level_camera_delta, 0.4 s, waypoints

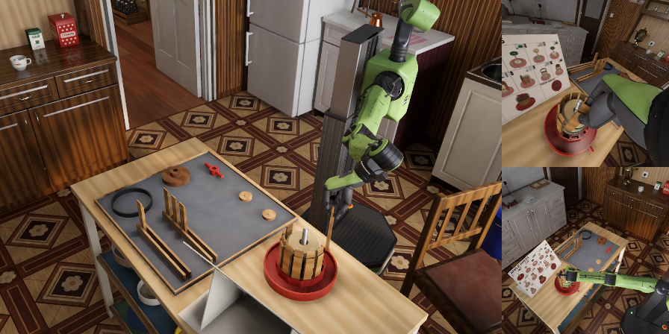R 260 845 933, -10 95 -29, -95 -1 31, 0, tips 15 35 124, 16 56 126, 6 44 67, -10 42 59. Base. Camera 1093, 2 59 80, 100 -3 0

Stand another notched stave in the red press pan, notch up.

R497564495505507500501t500506498i501494498m500500499r500500499 B500500500
